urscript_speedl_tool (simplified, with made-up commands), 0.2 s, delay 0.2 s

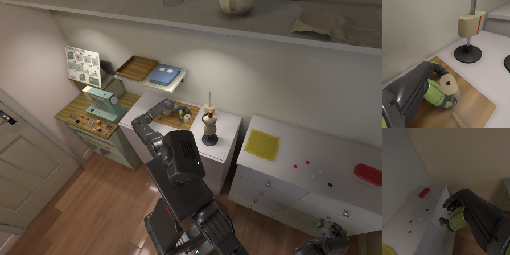R 472 808 117, 33 58 74, 91 1 -41, 27, tips 15 26 124, 21 68 126, 4 68 125, -12 68 121, -28 71 110. L -118 1116 955, 32 89 -32, -70 -1 -71, 67, tips 16 -5 125, 24 -86 125, 7 -88 125, -10 -43 56, -22 -42 51. Base. Camera 1147, -6 80 60, 100 7 0

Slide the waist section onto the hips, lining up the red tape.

right: speedl(in_tool([0.000, 0.000, 0.000, 0.00, 0.00, 0.00]), a=5)
right: rq_move(183)
right: set_thumb([0.000, 0.000, 0.000])
right: set_index([0.000, 0.000, 0.000])
right: set_middle([0.000, 0.000, 0.000])
right: set_ring([0.000, 0.000, 0.000])
right: set_little([0.000, 0.000, 0.000])
left: speedl(in_tool([-0.001, 0.002, 0.000, 0.00, 0.07, 0.00]), a=5)
left: rq_move(117)
left: set_thumb([-0.005, 0.067, 0.004])
left: set_index([0.003, -0.030, 0.003])
left: set_middle([0.001, -0.030, 0.006])
left: set_ring([0.000, 0.000, 0.000])
left: set_little([0.000, 0.000, 0.000])
set_base([0.000, 0.000, 0.00])
